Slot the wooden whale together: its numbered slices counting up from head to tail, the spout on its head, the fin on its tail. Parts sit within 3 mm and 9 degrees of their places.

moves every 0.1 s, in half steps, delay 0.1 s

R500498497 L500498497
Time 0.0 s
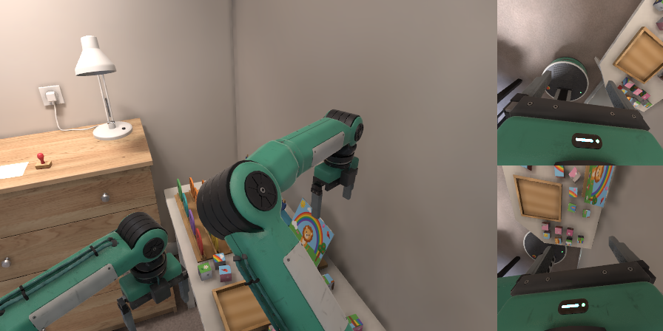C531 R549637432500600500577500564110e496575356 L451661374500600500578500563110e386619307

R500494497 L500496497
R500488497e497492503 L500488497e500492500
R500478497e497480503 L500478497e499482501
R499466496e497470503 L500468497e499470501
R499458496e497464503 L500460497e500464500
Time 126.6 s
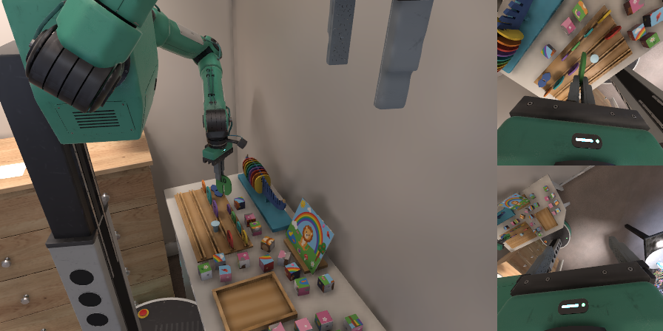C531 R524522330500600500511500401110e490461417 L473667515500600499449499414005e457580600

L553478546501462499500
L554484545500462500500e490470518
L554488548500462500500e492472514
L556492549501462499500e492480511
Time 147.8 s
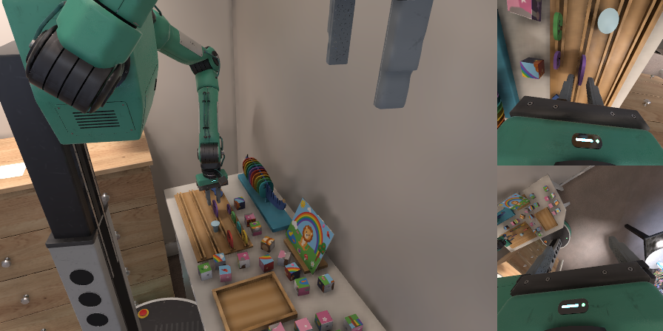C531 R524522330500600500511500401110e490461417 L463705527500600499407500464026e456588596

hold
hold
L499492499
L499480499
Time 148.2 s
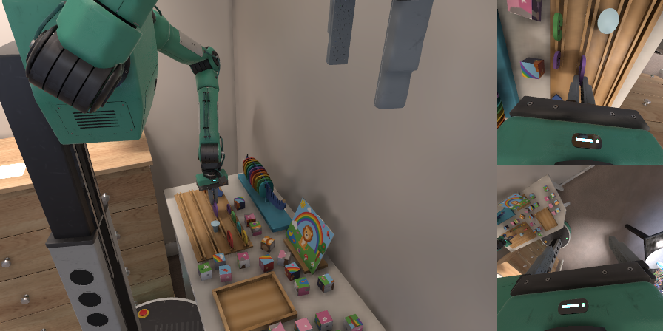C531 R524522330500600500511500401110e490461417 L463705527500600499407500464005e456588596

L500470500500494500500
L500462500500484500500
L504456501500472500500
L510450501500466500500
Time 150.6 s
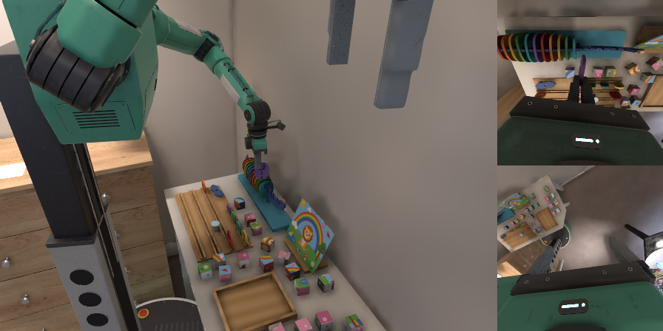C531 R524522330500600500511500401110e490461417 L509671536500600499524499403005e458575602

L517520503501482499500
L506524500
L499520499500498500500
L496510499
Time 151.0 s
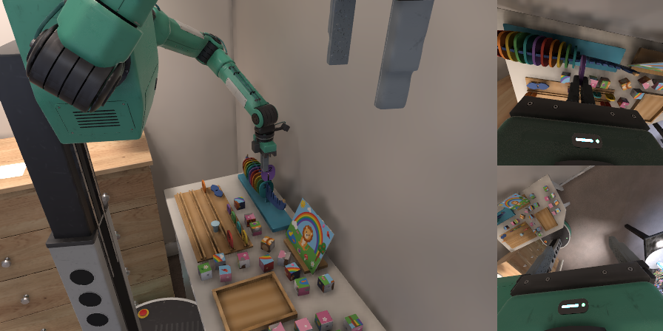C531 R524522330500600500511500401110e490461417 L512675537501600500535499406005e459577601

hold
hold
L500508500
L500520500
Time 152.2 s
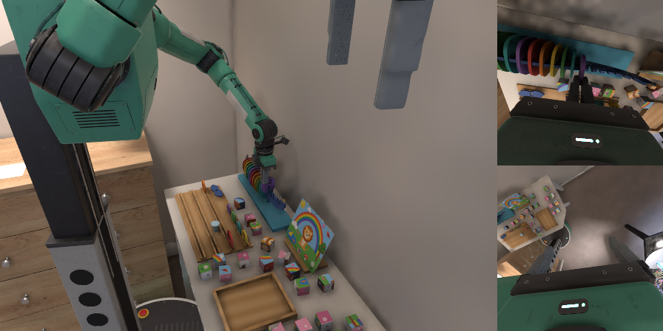C531 R524522330500600500511500401110e490461417 L512689537501600499535499406005e459584597

L500504500
L499504499
hold
L499502499
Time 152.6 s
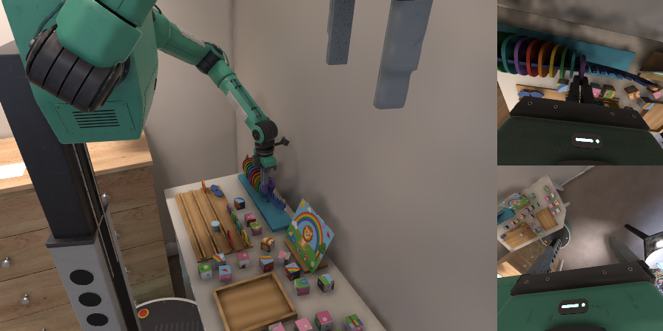C531 R524522330500600500511500401110e490461417 L513689537501600500535499406005e460584596

hold
hold
L499510499e508502494
L499520499e508506491
L497528500e507514487
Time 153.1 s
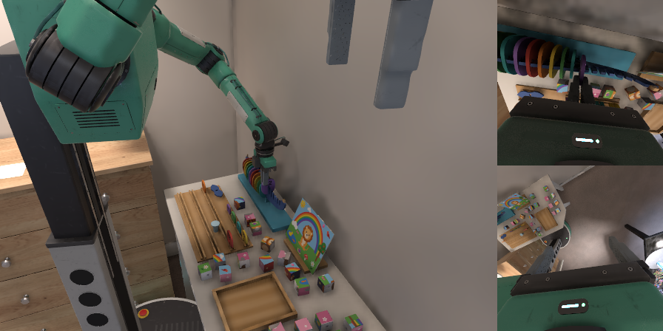C531 R524522330500600500511500401110e490461417 L513690536501600500535500406005e460585596

L497530500e504516487
L497526500e506514489
L497518500
L497510500
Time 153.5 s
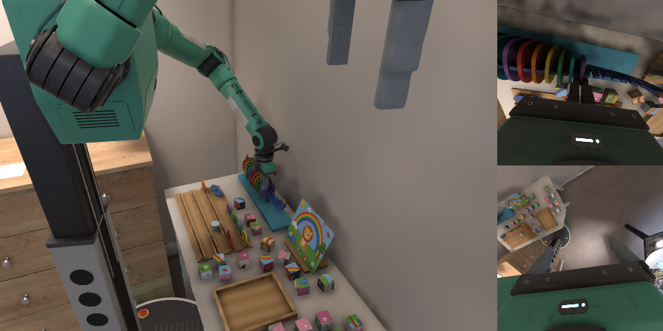C531 R524522330500600500511500401110e490461417 L513696537501600500535499406005e461587594

hold
hold
hold
L499502499
L499502499500500500510
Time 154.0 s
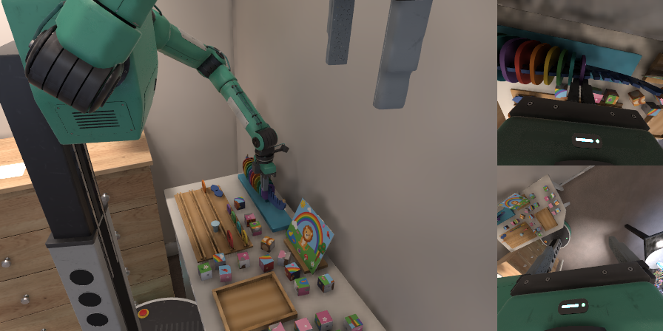C531 R524522330500600500511500401110e490461417 L513696537501600500535499406005e461587594

L499500499500500500507
hold
hold
hold
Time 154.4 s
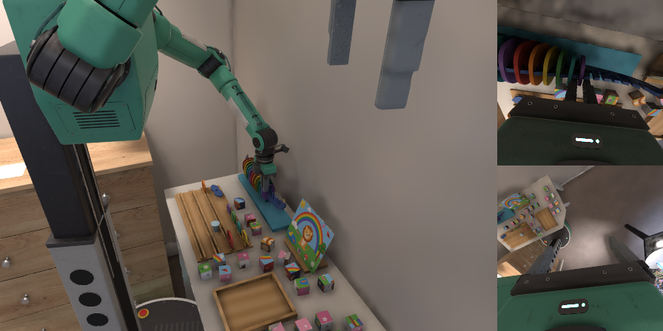C531 R524522330500600500511500401110e490461417 L513697536500600500535500406012e461587593

L499486499
L497470497
L499452496500502500500
L494446492500508500500
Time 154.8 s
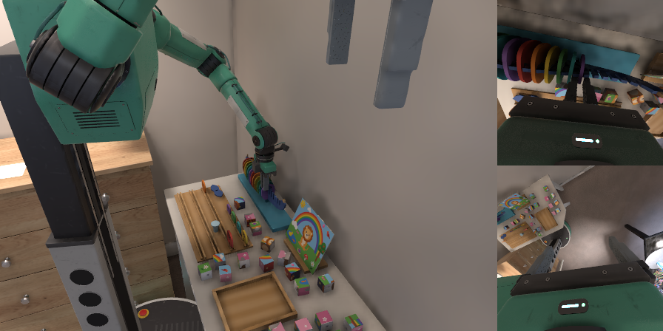C531 R524522330500600500511500401110e490461417 L513694536501600500535499406012e461586594

L487454479500520500500
L476472465500530500500
L470484456500536500500
L468490452500538500503e520498489
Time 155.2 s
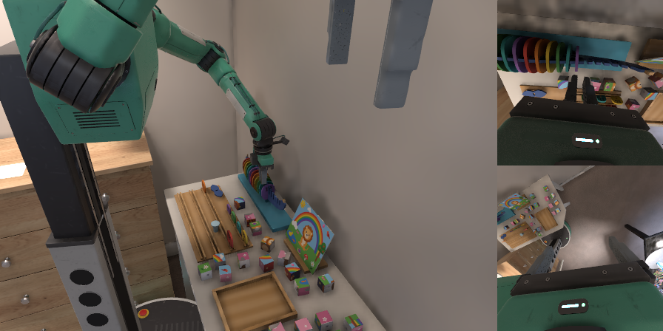C531 R524522331500600500511500401110e490461417 L510685532501600499522499403012e461583597

L468494452500540500500
L468498452500538500500
L467500451500538500500
L467500451500538500505
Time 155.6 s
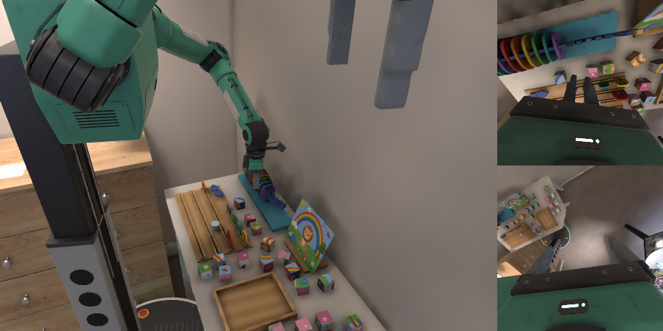C531 R524522330500600500511500401110e490461417 L504684523501600499494499400015e464583594

L466502452500538500500
L468504452500538500500
L467506454500538500500
L468506452500538500505e528510471
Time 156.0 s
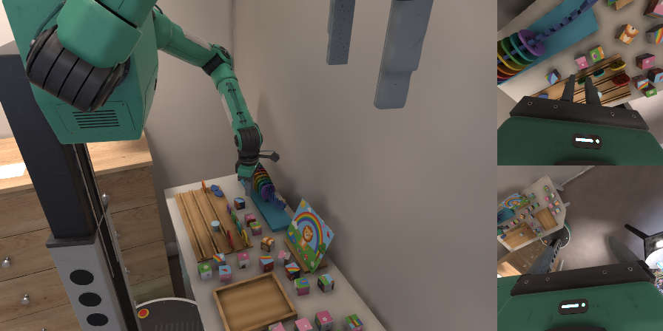C531 R524522330500600500511500401110e490461417 L497685513501600499467500406020e467586590

L467508454501538501500
L470508454500538500500
L468510452500538500500
L467512454500538500500
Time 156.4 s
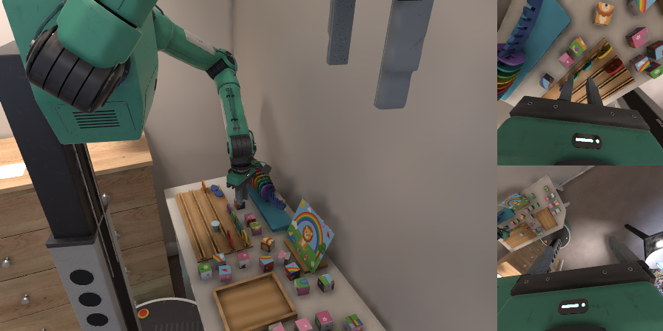C531 R524522330500600500511500401110e490461417 L491687503501600499442500418025e472589584

L468514455500538500500
L470518456500538500500
L471522458500538500500e526514456
L473526459500538500500
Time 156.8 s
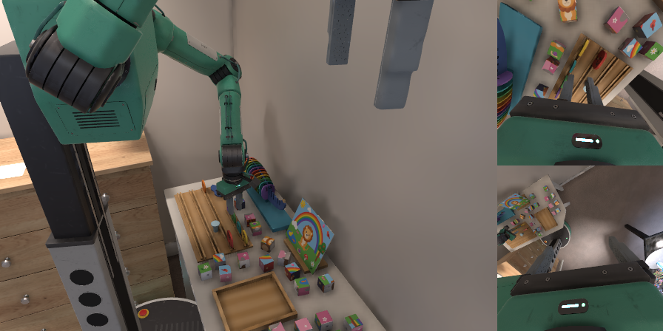C531 R524522330500600500511500401110e490461417 L484690493500600499422500438025e477593576

L478530468500534500500
L483532478500530500500
L490526490500520500500
L494518497500512500500
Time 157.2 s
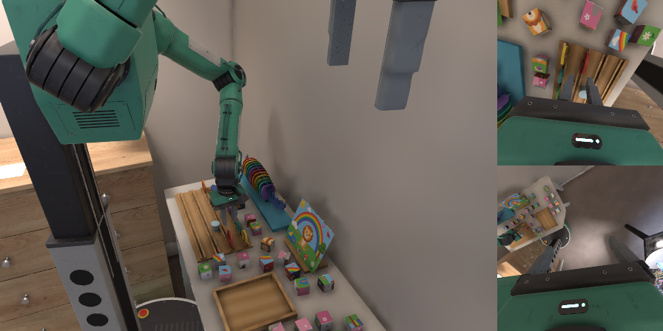C531 R524523330500600500511500401110e490461417 L480696486500600500409500459025e480596568

L497510500
hold
hold
hold
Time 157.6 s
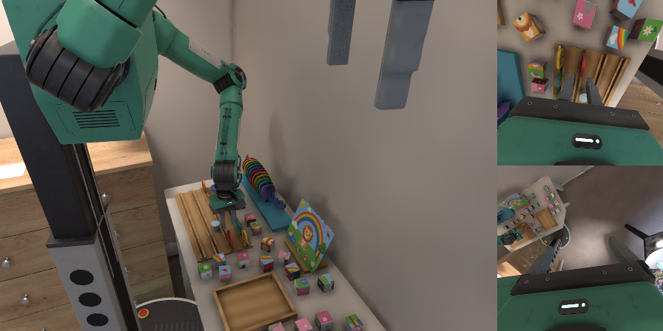C531 R524522330500600500511500401110e490461417 L479699486500600500407500464025e481597566

hold
hold
L499500501
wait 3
L497508500
L496516499
L494524497
L496528499
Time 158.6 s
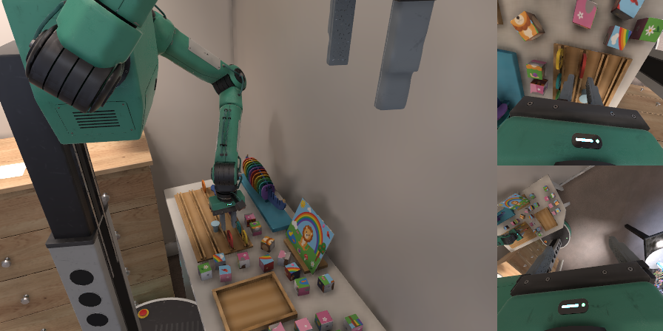C531 R524522330500600500511500401110e490461417 L479702486500600500407500464025e480599565

L497526500
L497518500
L497508500
hold
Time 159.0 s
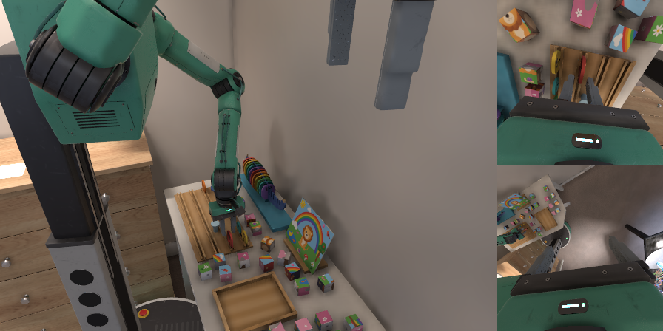C531 R524522330500600500511500401110e490461417 L479706486500600500407500464025e479601564

hold
L499500501499500501475
hold
hold
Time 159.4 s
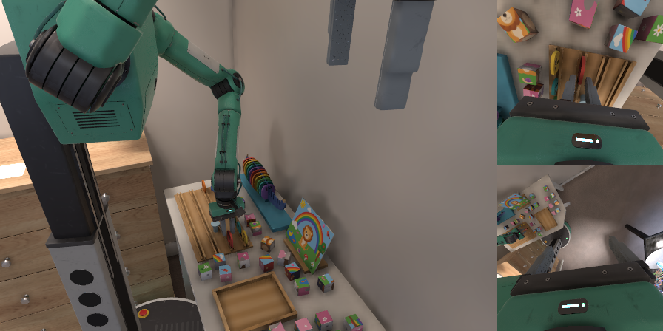C531 R524522330500600500511500401110e490461417 L479707486500600499407499464008e479601564

hold
L499492499
L499480499e510488504
L499468501501494499500e509484511
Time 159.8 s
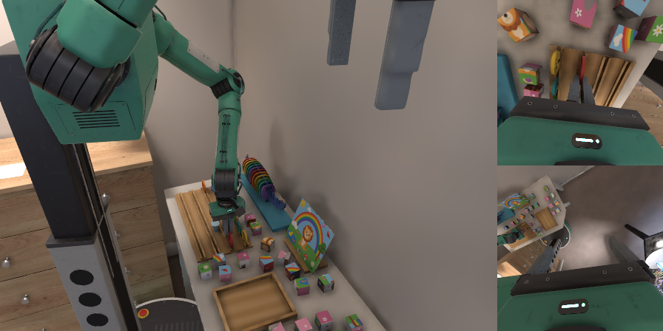C531 R524522330500600500511500401110e490461417 L479706485500600499407499464005e479601564

L500460506500482500500e502484518
L503452508500472500500
L509446514500466500500
L514446522500464500500
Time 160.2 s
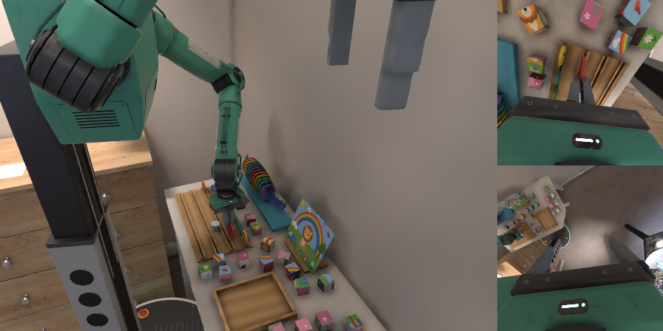C531 R524522330500600500511500401110e490461417 L480697487500600499413499451005e479597568

L520450528500464500500
L523454531500462500500
L524458535500462500500
L526462539500462500500
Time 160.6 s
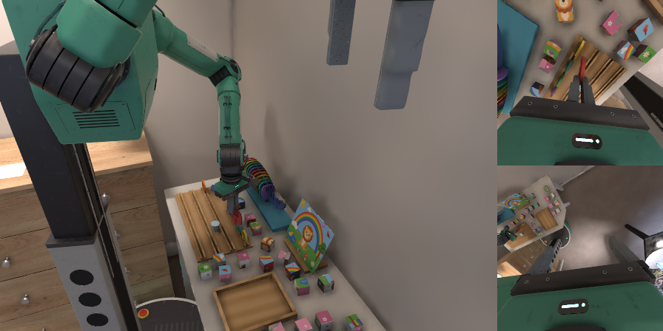C531 R524522330500600500511500401110e490461417 L484687493500600499429499429005e476593576

L527466544501462499500e486474537
L529470542501464499500
L532472542500464500500
L533474544500462500500
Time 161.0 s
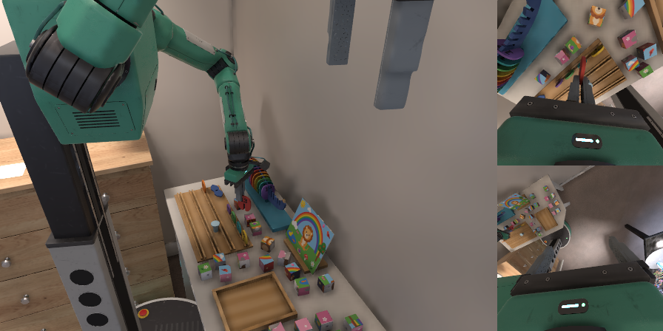C531 R524522330500600500511500401110e490461417 L491680501500600499451500413005e472588584

L533478546500462500500
L532480548500462500500
L532482548500462500500
L533484546500462500500
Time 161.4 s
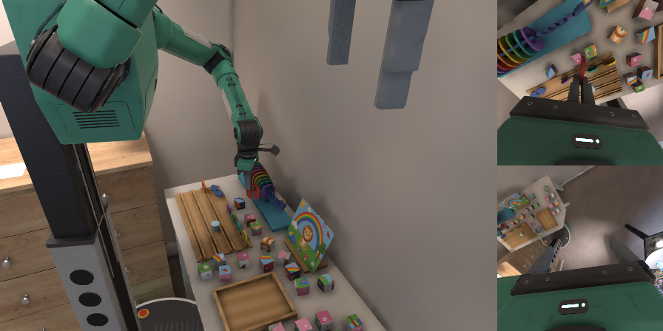C531 R524522330500600500511500401110e490461417 L498676511500600499477499403005e468584591

L534486548501462499500e487480521
L534488548501464499500
L534490548500464500500
L534496548500462500500
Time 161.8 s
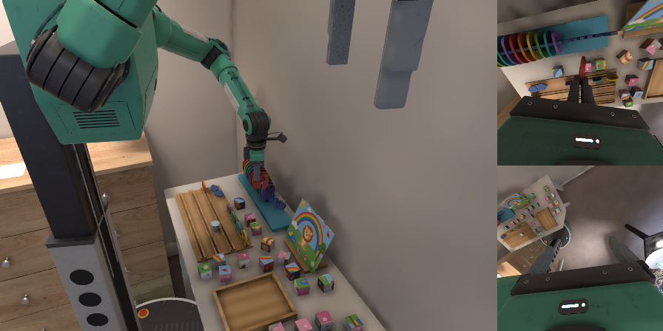C531 R524522330500600500511500401110e490461417 L506673521500600499504499400005e464580596

L533502549501462499500
L527508541501468499500
L521514529499472499500
L511522517499480499500
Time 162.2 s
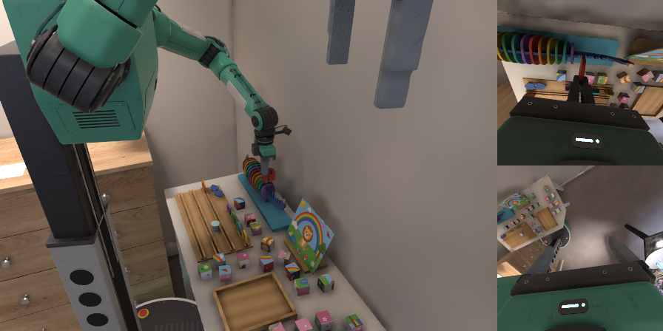C531 R524522330500600500511500401110e490461417 L513674531500600500529499404005e461579598

L504524507
L499520501
hold
hold
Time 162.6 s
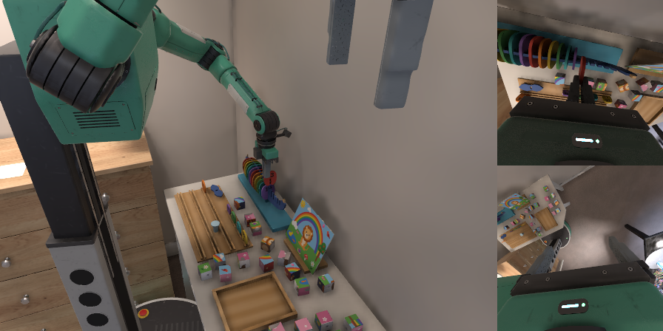C531 R524522330500600500511500401110e490461417 L514679533501600499535499406005e460581598

L499498499
L499498499
hold
hold
L499498496
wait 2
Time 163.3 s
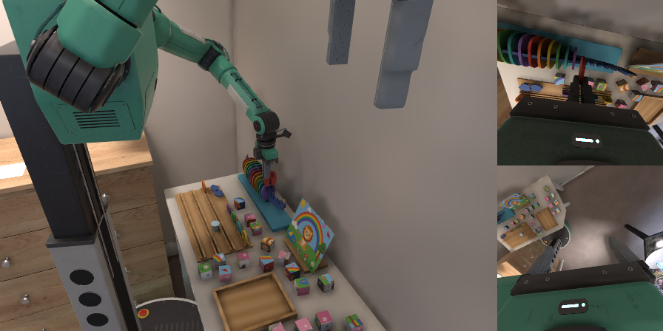C531 R524522330500600500511500401110e490461417 L514679532501600499535499406005e461582597

hold
L499506499
L499518499
L497530500e510510487
L496536499
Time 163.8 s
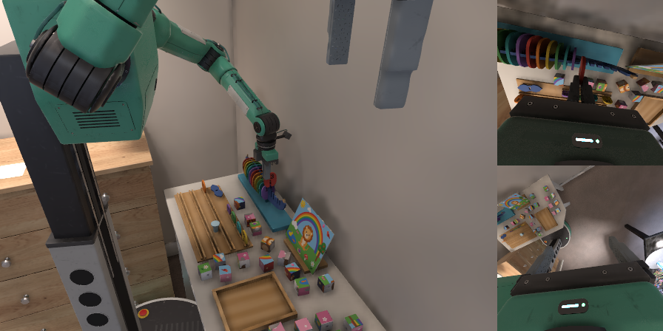C531 R524522330500600500511500401110e490461417 L514681532501600499535499406005e461583597

L499534499
L496534499
L496526499
L496518499
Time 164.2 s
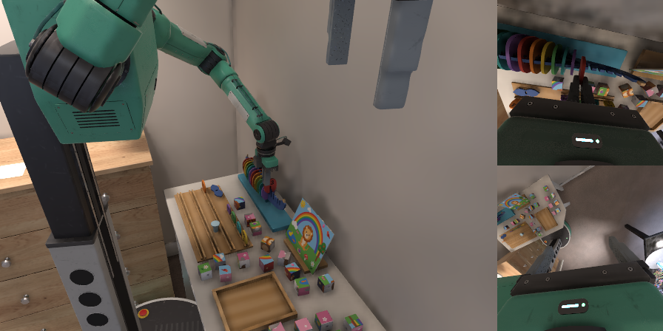C531 R524522330500600500511500401110e490461417 L514688532501600499535499406005e462585594

L497510500
L499506501
L500504500
L499506499
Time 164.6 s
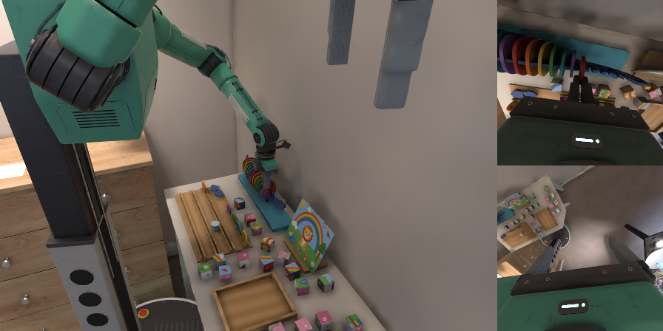C531 R524522330500600500511500401110e490461417 L514690532501600499535499406005e462586594

hold
hold
hold
hold
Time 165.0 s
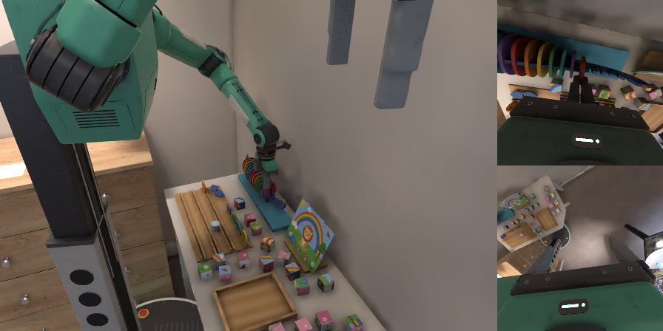C531 R524522330500600500511500401110e490461417 L514691532501600499535499406005e462587593

L497510497
L497520497
L497528500500500503500
L497530500
L496526499
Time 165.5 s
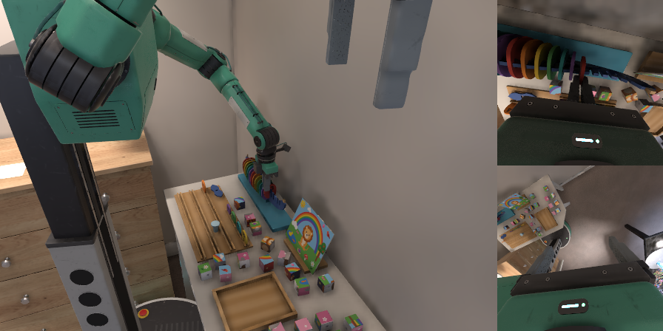C531 R524522330500600500511500401110e490461417 L514694532500600499535499406005e462588592

L496518499
hold
hold
hold
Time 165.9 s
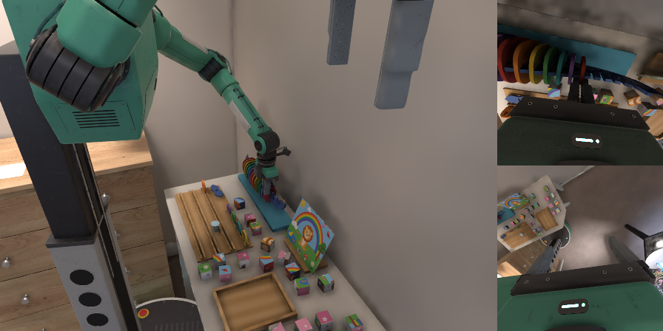C531 R524522330500600500511500401110e490461417 L514698532500600500535500406005e462590590

hold
hold
L497500497499500501510
L497500497499500501507
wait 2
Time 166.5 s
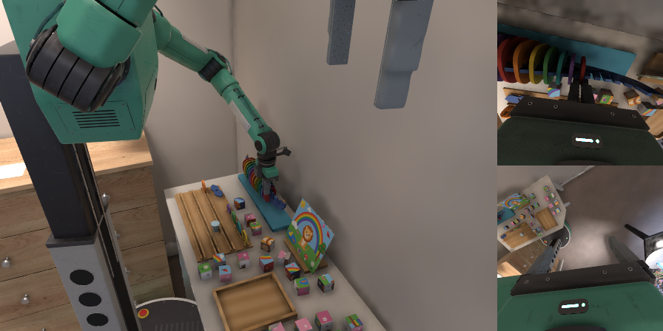C531 R524522330500600500511500401110e490461417 L514698532500600499535499406005e462590590

hold
hold
L499496499
L499486499
L499470499
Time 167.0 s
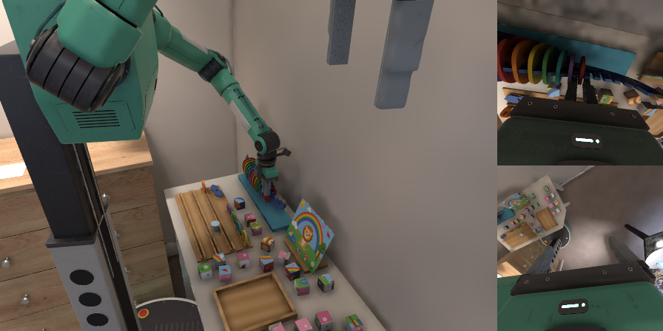C531 R524522330500600500511500401110e490461417 L514698532499600499535499406012e463590590

L497450500500502500500e503474517
L493438501500508500500e500466523
L476446510500518500500e489466528
L458462520500528500500e478468534
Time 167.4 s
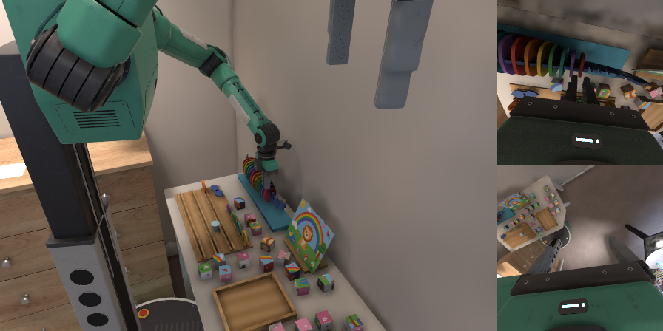C531 R524522330500600500511500401110e490461417 L513687532500600499531499405012e461584596

L444478529500536500500e469472534
L438488532500538500503e465472533
L434494533500540500500e464472531
L434498530500540500505
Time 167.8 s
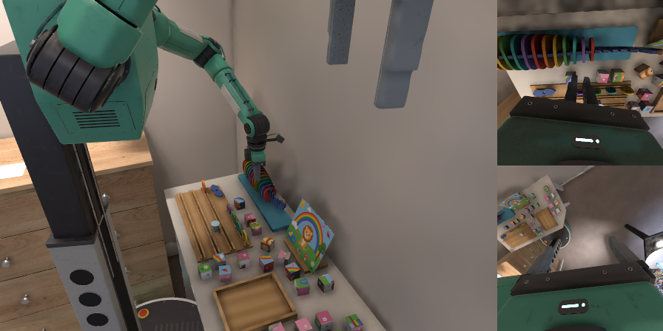C531 R524522330500600500511500401110e490461417 L503683537500600499510499400012e456579601

L437500530500538500500
L435502532500538500503
L434504533500538500500
L435506532500538500500
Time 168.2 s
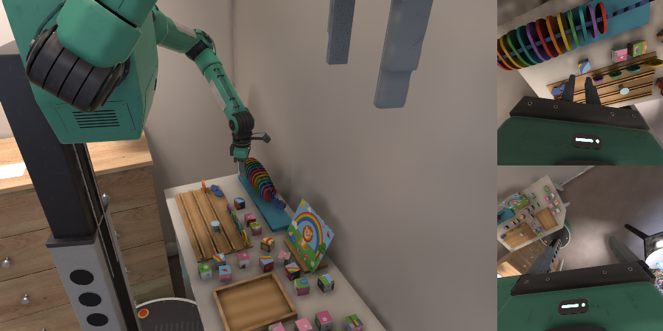C531 R524522330500600500511500401110e490461417 L488684545500600499478499403020e445573609

L435508532500538500500
L435508532500538500505
L435510532500538500500
L437512530500540500500e473480513
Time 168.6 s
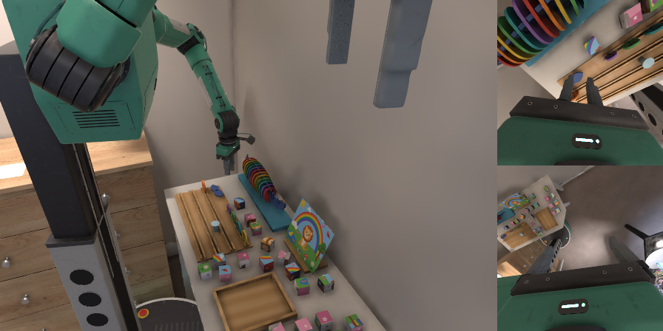C531 R524522331500600500511500401110e490461417 L477685551500600499455499411025e439569612

L437514530500540500500e477480512
L438516529500538500500
L437518530500538500500
L437522530500538500500
